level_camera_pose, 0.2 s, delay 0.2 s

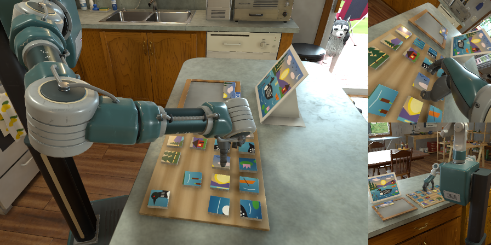R 104 493 529, -1 100 0, 20 0 98, 57, tips 15 10 124, 24 83 125, 6 83 125, -10 40 66, -21 39 59. Base. Camera 1472, -1 58 81, 100 2 0
R526623382499600500520500598057t500500500i500500500m500500500r500500500l500500500 B500500500

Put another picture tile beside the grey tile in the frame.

R525625382499600500520501598058i500499500m500499500
